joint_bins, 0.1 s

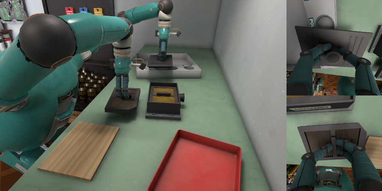R joints 156 56 -92 112 122 -83 169, 413 -36 70, 1 0 -100, 8 -100 0, 6, tips 0 -12 145, 12 11 146, -12 11 146. L joints 149 85 -92 91 -67 103 -46, 527 310 120, 1 0 -100, 9 -100 0, 24, tips 0 21 145, 12 -15 146, -12 -25 147. Torso joints 282. Base. Camera 587 -649 402, -14 87 -47, 99 17 1

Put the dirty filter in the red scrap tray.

129 133 129 123 130 121 121 0 128 128 128 128 128 128 128 128 128 128 124 128 127 129 127 131 17 128 128 128 128 128 128 128 128 128 128 128 128 128
